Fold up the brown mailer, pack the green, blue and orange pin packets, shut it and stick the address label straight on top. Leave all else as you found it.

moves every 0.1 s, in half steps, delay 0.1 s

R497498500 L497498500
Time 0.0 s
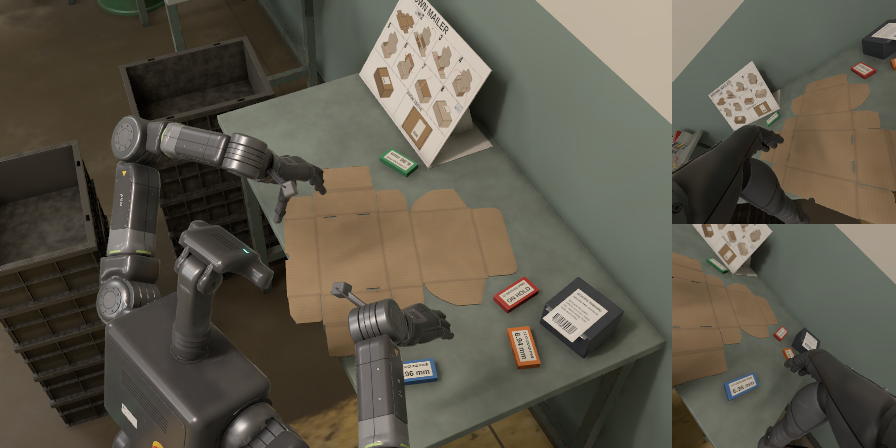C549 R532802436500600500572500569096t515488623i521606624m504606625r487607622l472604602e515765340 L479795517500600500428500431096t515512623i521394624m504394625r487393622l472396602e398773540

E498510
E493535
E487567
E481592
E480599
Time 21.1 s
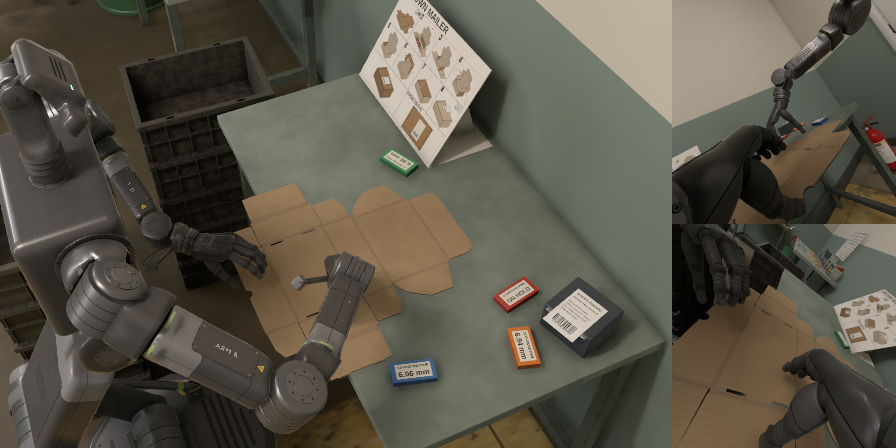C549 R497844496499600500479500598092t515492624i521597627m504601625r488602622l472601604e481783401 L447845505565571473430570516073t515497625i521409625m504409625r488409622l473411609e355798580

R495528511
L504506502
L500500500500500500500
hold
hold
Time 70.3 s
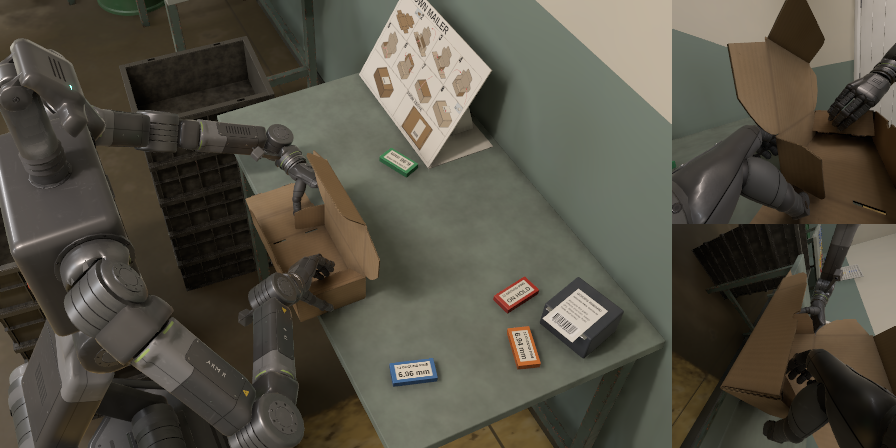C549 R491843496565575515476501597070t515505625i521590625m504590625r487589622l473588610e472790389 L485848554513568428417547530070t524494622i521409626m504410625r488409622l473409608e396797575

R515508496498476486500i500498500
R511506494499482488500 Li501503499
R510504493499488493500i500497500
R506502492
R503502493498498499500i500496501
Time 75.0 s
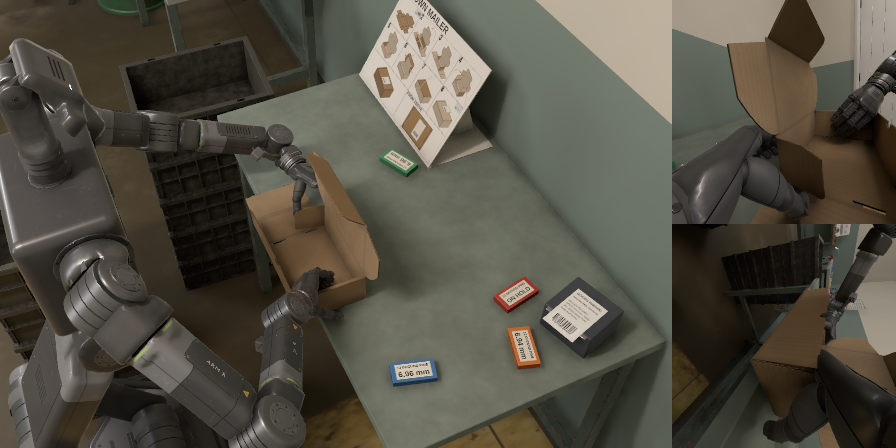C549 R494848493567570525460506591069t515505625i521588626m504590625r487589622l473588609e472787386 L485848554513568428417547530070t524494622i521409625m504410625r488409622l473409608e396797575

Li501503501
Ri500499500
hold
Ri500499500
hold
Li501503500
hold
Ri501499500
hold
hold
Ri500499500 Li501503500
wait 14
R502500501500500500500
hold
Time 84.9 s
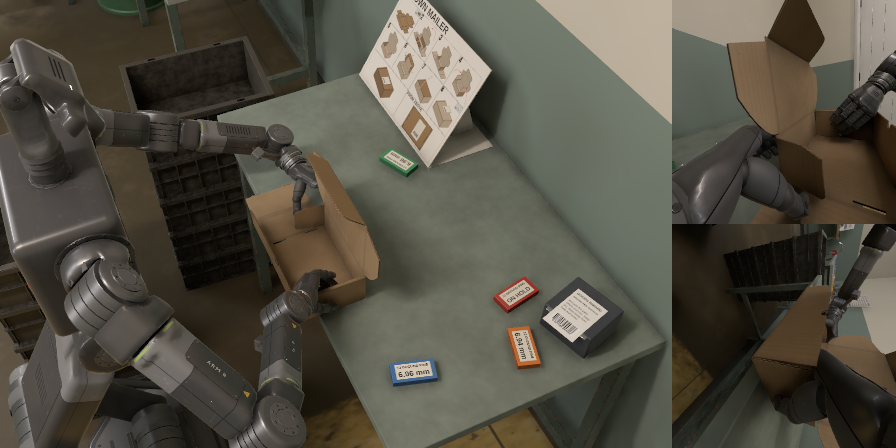C549 R494848492568570522462508592023t516540623i521580625m504576624r487578621l472588610e472787386 L485848554512568428417547530070t525494622i521409625m504410625r488409622l473409608e396797575

R498488504t501524489
R498482504i500492499r500501500
R498482504r500502500 Li500502500
R497482503t499523489
R497484503r500499500
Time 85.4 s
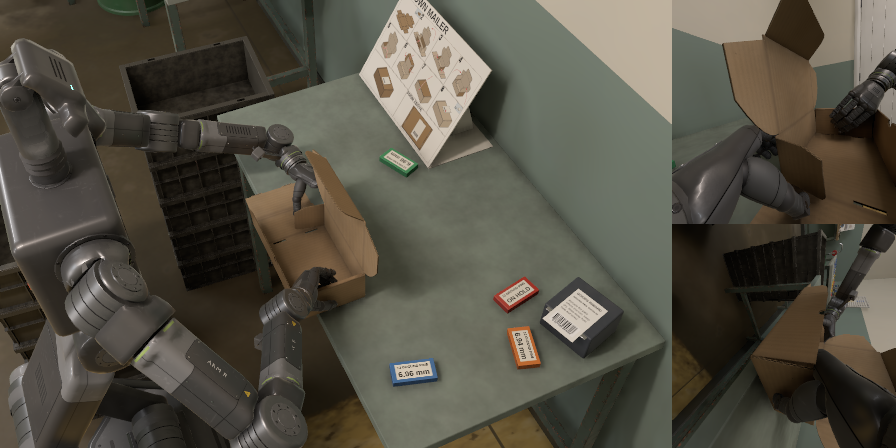C549 R494846492569569522462508592021t518541623i521579625m504575624r487578621l472588610e473786385 L485848554512568428417547530070t525494622i521410625m504410625r488409622l473409608e396797575

Rt498525488i500491499m500495499r500496500
Rt498523489
R499494506r500496500
Rt497522490m500495499r500499500
Rr500502500
R499500506t496517493i500493500m500496500
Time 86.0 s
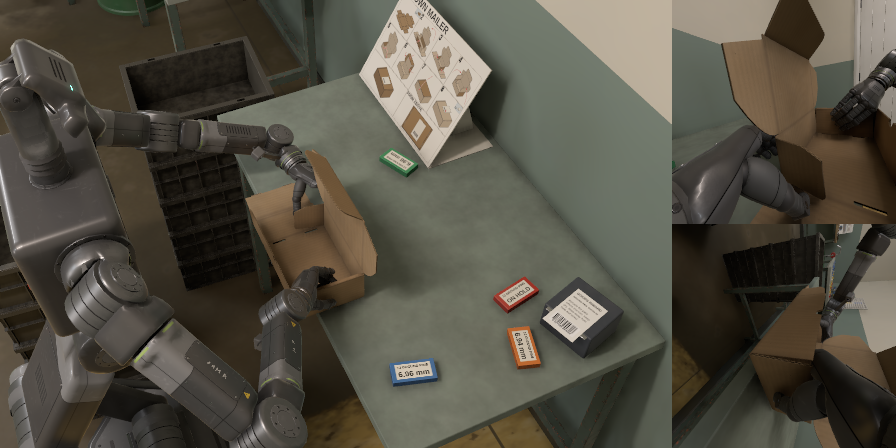C549 R494845491569568524461508592019t518543623i521579625m504575624r487574621l472588610e473785385 L485848554512568428417547530070t525495622i521410625m504410625r488409622l473409608e396797575

R500508509t495514495i500495500m500497500
R499514511t495511496i500497500m500498500r500499500l500502499
R499520511500498500500t495511496i501499500m500499500
R499522511t496511496i501500500m500501500 Li501501500
R501522512t497511496i501501500r500501500
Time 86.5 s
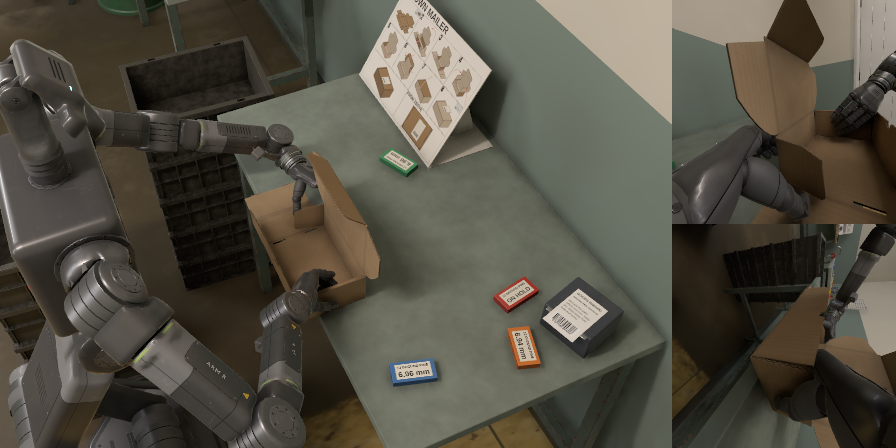C549 R494847492569568524460507592022t515540625i521579625m504574624r487575621l473587610e472787385 L485848554512569428417547531070t524495622i520410625m504410625r488409622l473409608e396796575

R500522509500498500500t500511496
Rt503514495i499499500 L494524493i501501501
hold
Rt504515495m500501500r500499500
Rt504514495
hold
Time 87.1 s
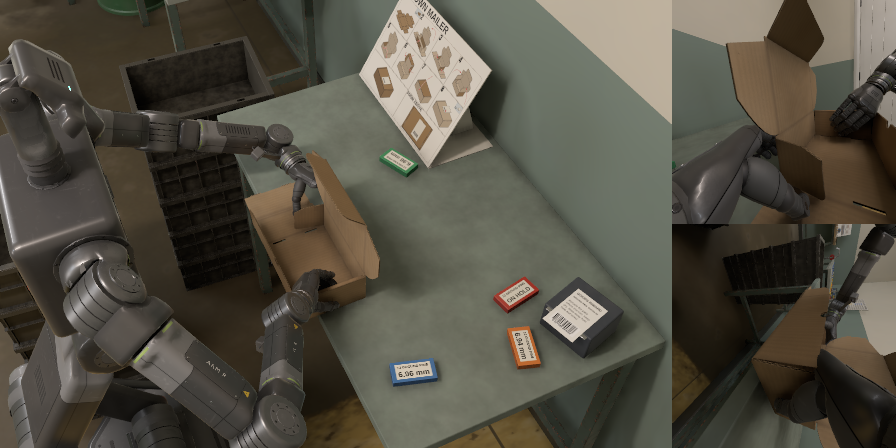C549 R494848493567570525460507591026t512537625i521578625m504576624r487575621l473586610e473787386 L485848554512569428417547531071t524495622i520409626m504410625r488409622l473409608e396796575

Li502501500
R503500503500500500500r500501500
hold
hold
Rt502513496
Rr500499500
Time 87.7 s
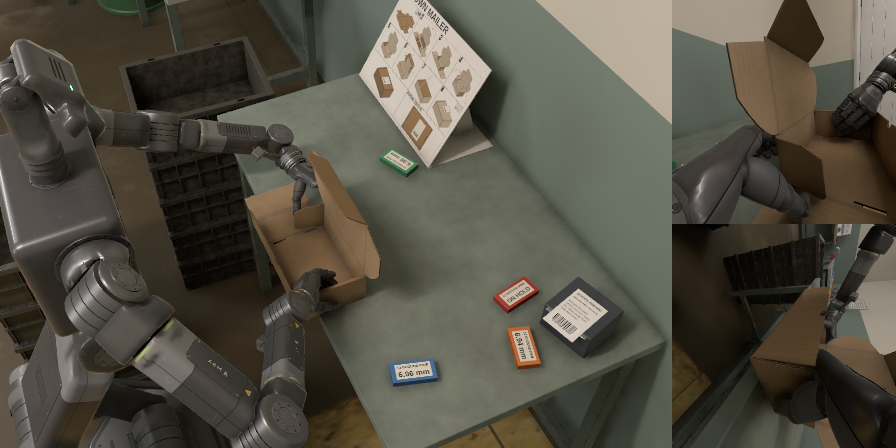C549 R494848493567570524460507591025t514538624i521580626m504576624r488576621l473587610e473786386 L485848554512569428417547530071t525495622i521409626m504410625r488409622l473409608e396797575

R500504504 Li501501499
R497510505501498498500t501512496
R497518505503496495500 L493524492
R497520505r500501500
Rt502514496
hold
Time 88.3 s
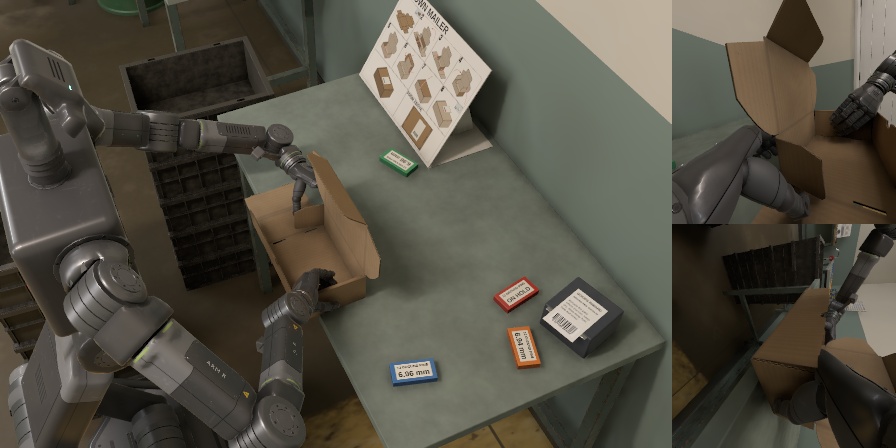C549 R494848493568569526459506591027t513536625i521579625m504576624r488575621l473587610e472787386 L485848554512569428417547531071t524495622i521409625m504410625r488409622l473409608e396796575

Li501502501
R499518502r500499500
Rt503515495 L494520493
L496510494
L497500505496496505500
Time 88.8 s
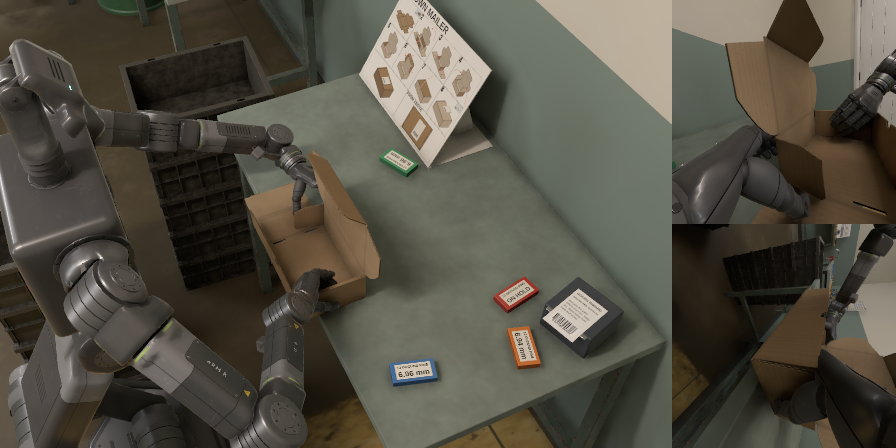C549 R494848493567570525459506591027t513536625i521579625m504576624r488575621l473587610e473787386 L485848553512569428417547531071t524495622i521409625m504410625r488409622l473409608e396796575

Rr500501500 L499492530487482527500
L491490558488468541500
L473492578501456536500t493506499i499500500
L452494570517452525500t499500501i499499500e387460567
Rt504511497i500496500m500497500r500499500 L437492546531454519500t506493504
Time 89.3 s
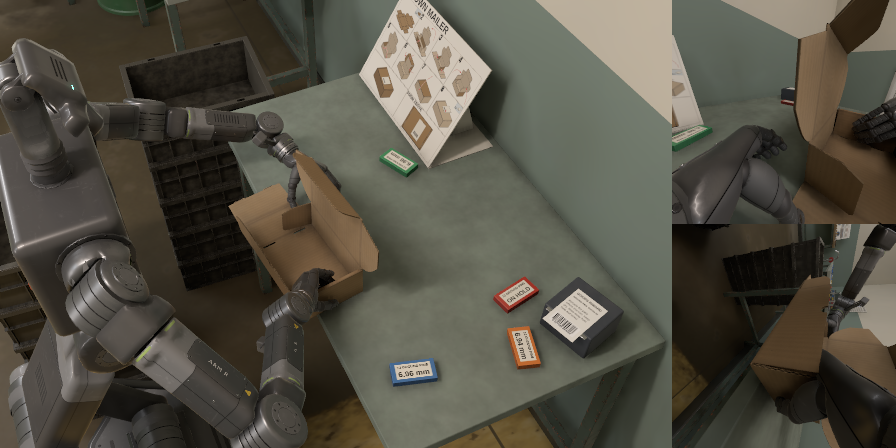C549 R494849494567569526458506591026t512539624i521581625m504578624r488576621l473587610e473787387 L482846565513570429403525507082t511507620i522411626m504410625r488409622l473409608e387794581

L435492516533462515500t506491504
L452492500524476509500t504492503
L471494495515486505500t498495501
L483498494511492505500t499498500
L483498494511492505500t499499500
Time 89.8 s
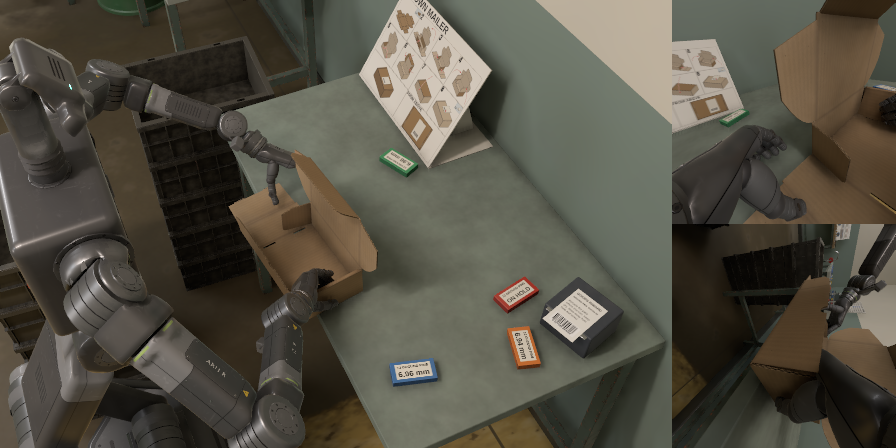C549 R493849494568568527458506591025t512539624i520581626m504577625r488575621l473587610e472787386 L470846569520584450402516487073t515498625i521410626m504410625r488409622l473409608e367779595

L482498496511492505500
L480498495510492502500e497462516
L481498493509492504500e490480508
L480498491509492504500e479496501
L475498488514490504500e460520490
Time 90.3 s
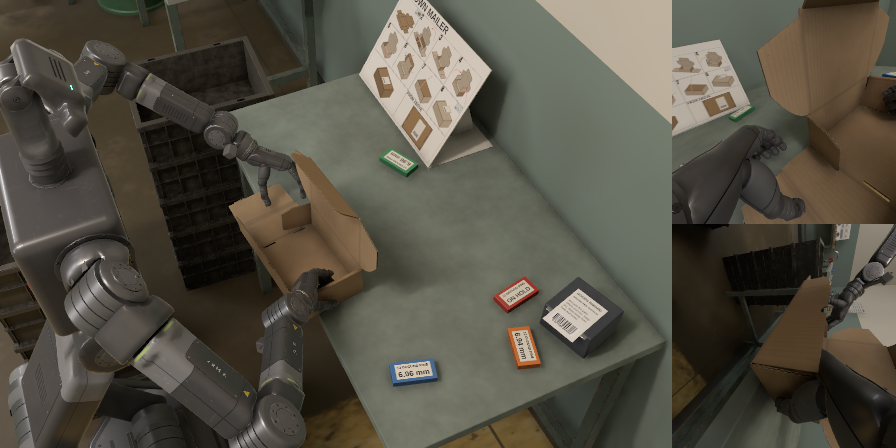C549 R493849494568568527458506591025t512539624i520581626m504577625r488575621l473588610e472788386 L465845568520589460403513482072t515497625i521410626m504410625r488409622l473409608e365770599

L469500486520486505500
L466500488524484505500
L467500491525484503500
L456504482528480502500
L437508469535474501500
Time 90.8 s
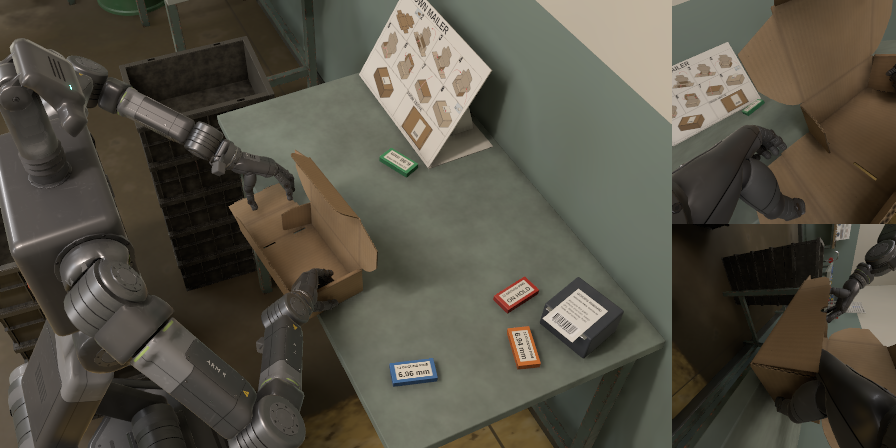C549 R493849494568568527458506591025t512539624i520581626m504577625r488575621l473588610e472788386 L456846566521596479405514472072t515497625i521410626m504410625r488409622l473409608e354776595

L421510457541470497500
L409512449541466493500
L404516445536462490500
L402522441524462487500
L425524430515462487500
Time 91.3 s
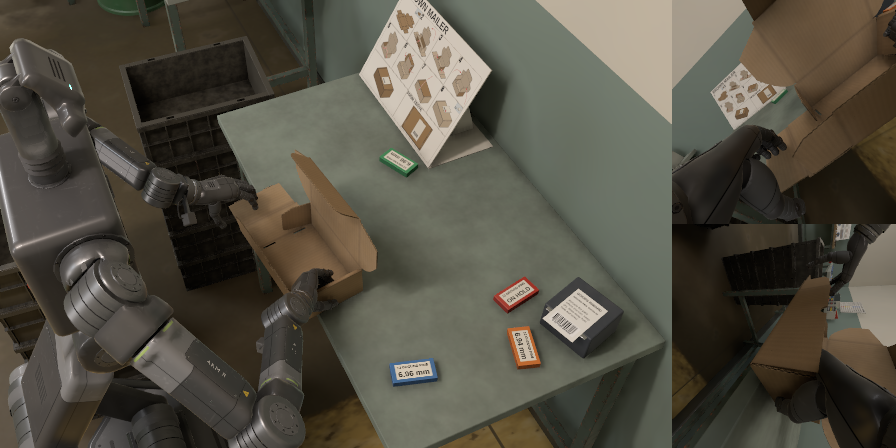C549 R493849494568568527458506591025t512539624i520581626m504577625r488575621l473588609e472788386 L434849556527595516418531452073t515497625i521410626m504410625r488409622l473409608e340789583

L485522414509462491500
L532516416506466496500
L535508444
L518504475
Li502503500
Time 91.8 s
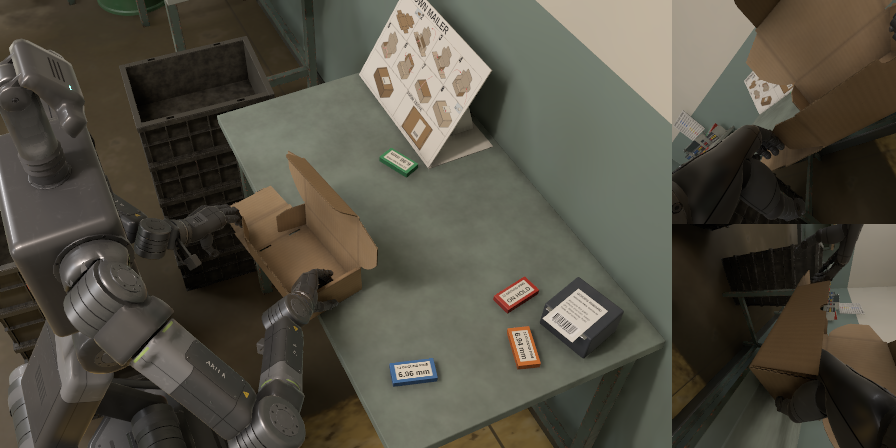C549 R493849494567568528457505590026t512540624i521581626m504579625r488576621l473588609e472787386 L432852541526592530435540435074t515497625i518406625m504410625r488409622l473409608e339810558

Rt505509497m500495499 L503502495499504502500i503504500
L502502492499502502500t500499500i504502501m500502501r500502500l500502501
L503498479498484504500t500494500i503501501m500507501r500507500l500508501e518522466
L506494463496464505500t500489500m500512500r500512500l500512501e536546422
L531490470490468507500t500489500i502501500m500512500r500512500l500511500e554546426
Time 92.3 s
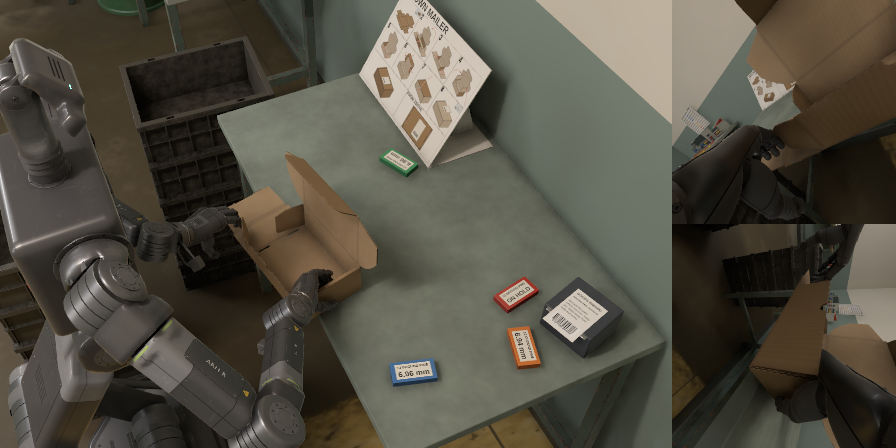C549 R493849494567568529456505590026t513540624i521582626m504579624r488576621l473589609e472787386 L431852540523592531441538429070t515494625i519405625m504414626r488413622l473414610e340812554

L561488491484486510500t500490499i503500500m500513499r500512500l499509499e567532460
L578488503479498517500t500490500m500510500r500511500l499503500e578522483
L579488495471502520500t500491500i501498500m500505500r500505500l500504500e586518480
Rt503511497m501498500r500501500 L566488477472502518500t500501500i501503500m501500500r500496500l500495500
Ri500498499 L550488468475502515500t500493498i500510500m500503499r500496500l500498500
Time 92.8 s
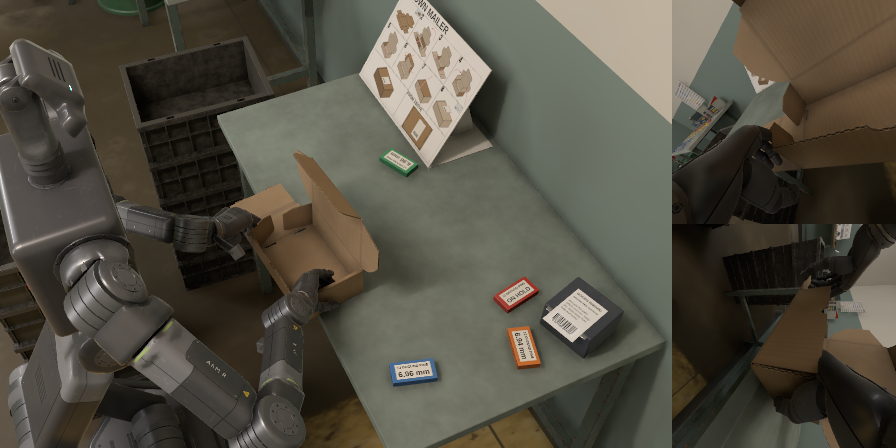C549 R494849493568568526459506591025t514538624i520580626m504576624r488575621l473589609e472788386 L446849536509598516447518417047t515479625i521404625m504429625r488428622l472425609e357821543

Rt502511496 L534492465481502513500t501483495i500516500m500507498l500498500
Rt502511497m500498500 L525494470484502510500t502472492i500518500m500509498
Rt502510497i500497500r500499500 L517498473i500513500
L513498473t503484496i500511499m501511498r500504500l500504500
L507498470498500499500t504493499m501513497r500508500l500508500
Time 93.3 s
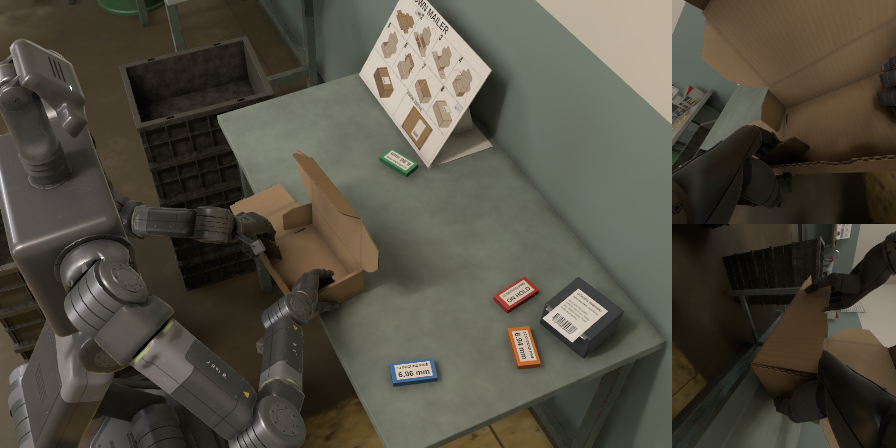C549 R494849493568568526459506591025t513538624i520580625m504577625r488575621l473589609e472788386 L452848527500600503445502416014t514459619i521427625m504434625r488425622l472423609e369823535

L505498471t504500501i500502499m500510498r500509500l500509500
Rr500501500 L503498475t504503502i500498500m500509499r500508500l500508500
L502500481t504503502i500496501m500507499r500502500
Rm500496499 L487500509t503502502i500496501l501501500e486498516
Rr500499500 L466502544t502502501i500496501l501501500e462494540
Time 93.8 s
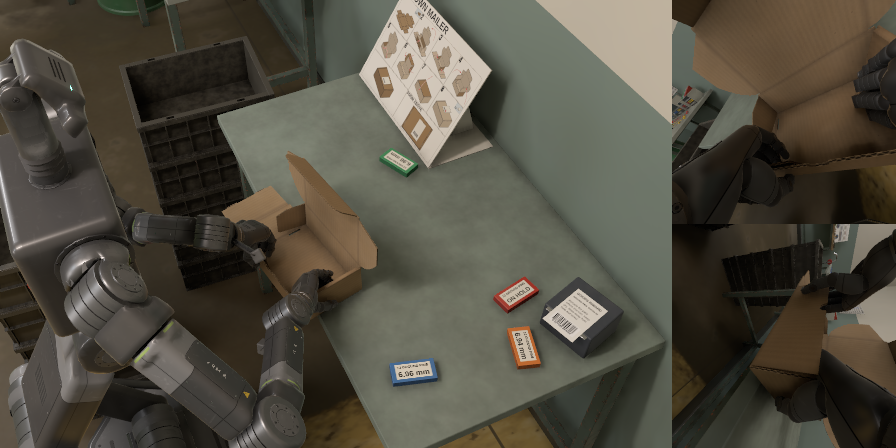C549 R493849493567568528457505590025t513540624i520581625m504578625r488576621l473589609e472787386 L453848522500600502445502416017t515465623i521427625m504439626r488433622l472432610e370823532

L448502575503500499500t501502501m500504499r500501500e435490558
L441502585505500498500t499503500i500498500m500502500e423484561
L455500563505500498500t498507501i500504500m500495501r500499500l500498500e441484546
L480500528t498509501i500507500m500488501r500496500l500495500e473490520
Lt499507501
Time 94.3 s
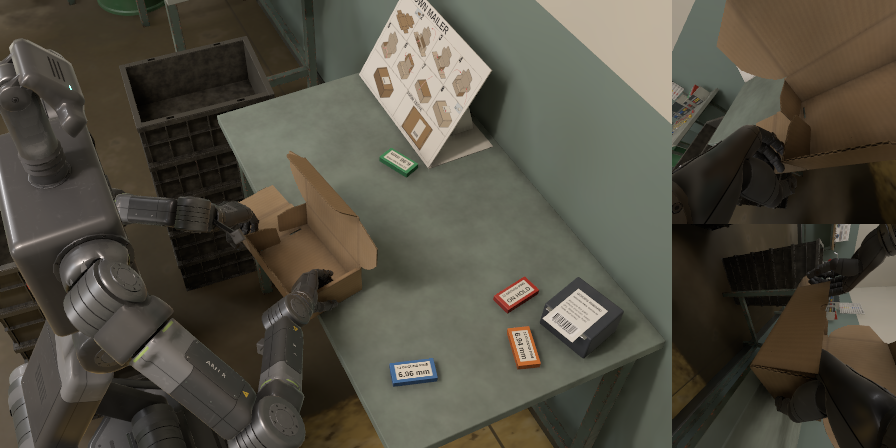C549 R493849493568568528458506590025t513540624i520581625m504578624r488576621l473589609e472787386 L441848537502600505445505417022t515470624i521426626m504440625r488433622l473432610e357820544

hold
hold
R501500503500500500500 L501500503
hold
hold
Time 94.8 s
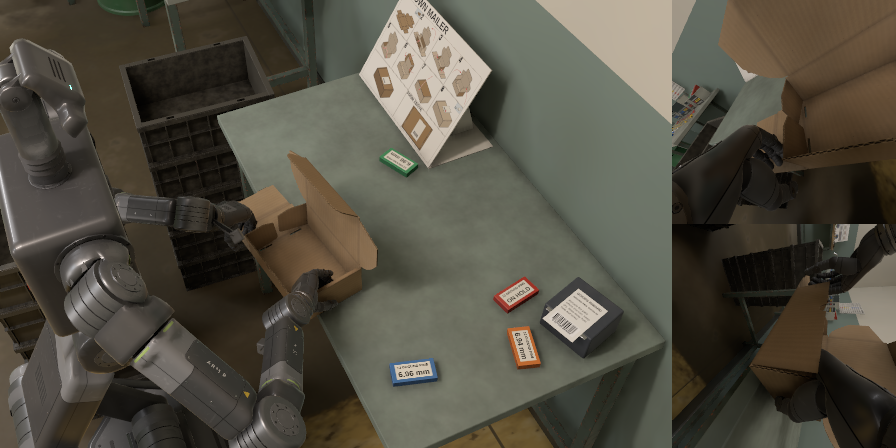C549 R493849494567569528457505590025t513540624i520581625m504578624r488575621l473589609e472787386 L441848537501600505445505416030t515475625i521431626m504430626r488430622l473428610e356820544

Rt501509497
hold
hold
L504496500498496499500
L507492499496494500500
L505492498
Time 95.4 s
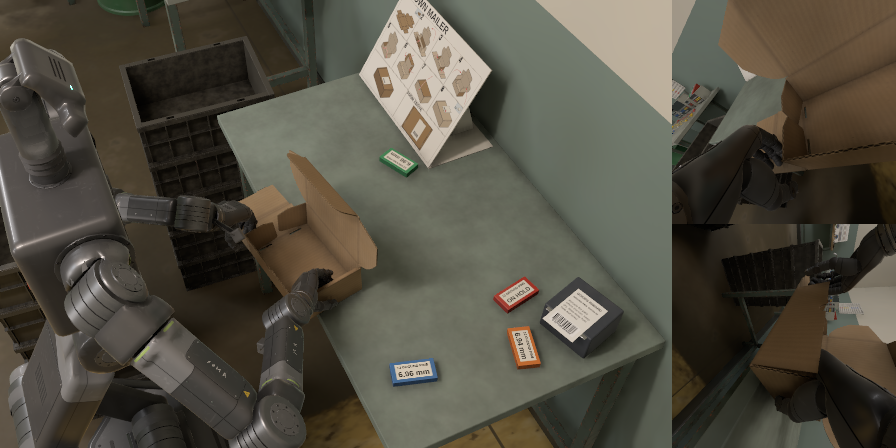C549 R493849494567568528457505590025t513540624i520581625m504578624r488575621l473589609e472787386 L442848537502600504447504416030t515475625i521431626m504430626r488430622l473428610e356820544

L503496499498498499500
hold
hold
hold
L507500494500488500500
L517500488500476500500
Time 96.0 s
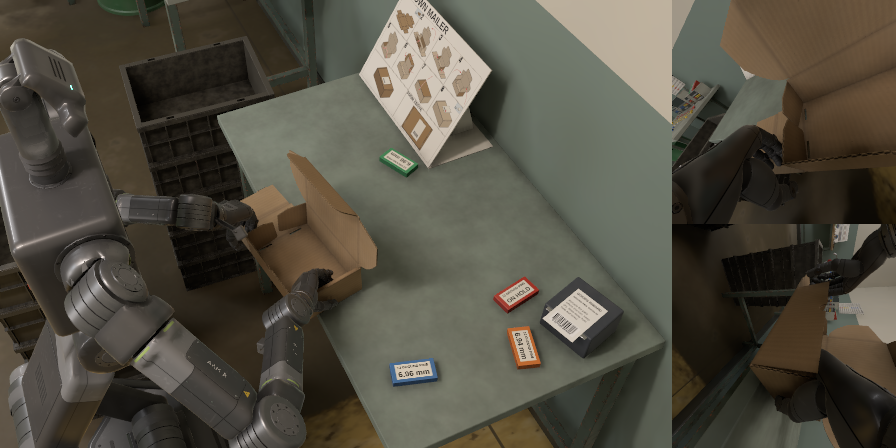C549 R493849494567568528457505590025t513540624i520581625m504578624r488575621l473589609e472787386 L442847537502600503448504414030t515475625i521431626m504430626r488430622l473428610e357820543

L522500481500470500500
L523500484499472502500
L527500499499486502500
Rt500508497i501496500 L531500519500502500500
L528500526500510500500
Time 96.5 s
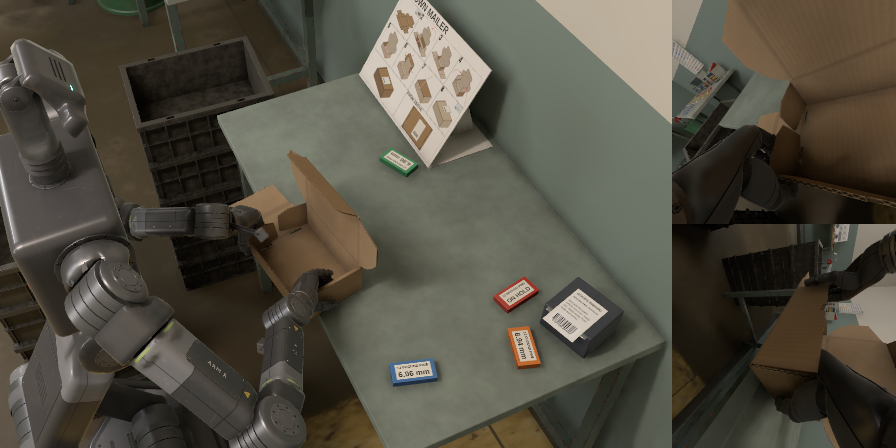C549 R493849494567568528457505590025t513540624i520581625m504578624r488575621l473589609e472787386 L448847534501600503465503406030t515475625i521431626m504430626r488430622l473428610e367823533

Rr500501500 L522500524500512500500
Rt501510497i500498500m501498500 L519500522500512500500
Ri500499500 L519498520501512498500t501498499e504494529
L519498520501512498500
Rt501512496r500499500 L518500517500512500500t502496499
